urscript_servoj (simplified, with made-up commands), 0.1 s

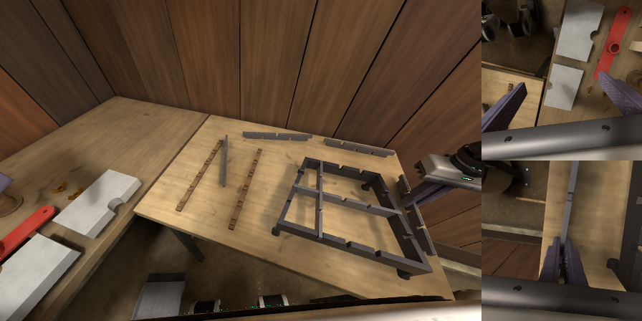R joints 97 94 -105 104 -92 83 -147, 348 -519 20, 0 0 -100, 38 92 0, 8. L joints 6 109 25 115 122 -108 34, 300 390 277, 0 0 -100, 0 100 0, 128. Torso joints 298. Base. Head -4 48. Camera 149 -5 465, 67 -5 -74, -7 -100 0
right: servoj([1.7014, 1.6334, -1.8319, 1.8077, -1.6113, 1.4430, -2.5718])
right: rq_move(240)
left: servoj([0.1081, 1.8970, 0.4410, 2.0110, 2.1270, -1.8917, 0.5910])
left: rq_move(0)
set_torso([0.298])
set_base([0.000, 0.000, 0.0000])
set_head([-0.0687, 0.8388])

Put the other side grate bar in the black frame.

right: servoj([1.7145, 1.6381, -1.8059, 1.8162, -1.6049, 1.4817, -2.5707])
right: rq_move(255)
left: servoj([0.1113, 1.8931, 0.4398, 2.0115, 2.1252, -1.8945, 0.5909])
set_base([0.000, 0.000, -0.0001])
